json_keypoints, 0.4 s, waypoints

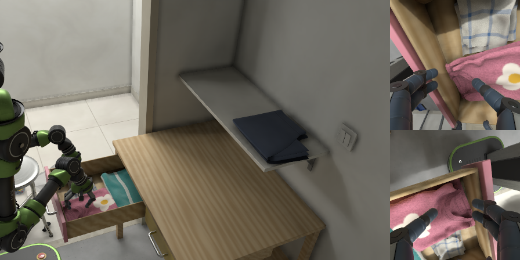R 321 -46 741, -18 7 -98, -96 21 19, 57, tips 0 -38 146, 12 37 147, -12 36 147. L 321 121 740, -22 -19 -96, 92 -37 -14, 57, tips 0 38 146, 12 -37 147, -12 -37 147. Base. Camera 53 -1356 2104, 43 69 -58, 88 -46 10
{"right": {"points": [342.9, -54.2, 859.1, 358.5, -53.7, 734.0, 284.2, -37.7, 748.7], "thumb": [0.0, -38.2, 145.7], "index": [11.5, 36.5, 146.5], "middle": [-11.5, 36.2, 147.0]}, "left": {"points": [347.0, 143.8, 854.5, 356.1, 106.8, 734.4, 285.4, 135.6, 744.8], "thumb": [0.0, 37.6, 145.7], "index": [11.5, -36.7, 146.7], "middle": [-11.5, -36.6, 146.5]}, "base": [0.0, 0.0, 0.000]}

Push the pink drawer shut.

{"right": {"points": [335.2, -61.6, 875.4, 358.3, -57.9, 751.4, 282.8, -42.3, 762.2], "thumb": [0.0, -38.5, 145.7], "index": [11.5, 36.9, 146.6], "middle": [-11.5, 36.1, 147.0]}, "left": {"points": [341.1, 151.9, 870.5, 356.4, 114.3, 751.1, 284.1, 140.7, 758.6], "thumb": [0.0, 37.8, 145.7], "index": [11.5, -36.8, 146.7], "middle": [-11.5, -36.5, 146.6]}, "base": [-0.1, 0.0, 0.000]}
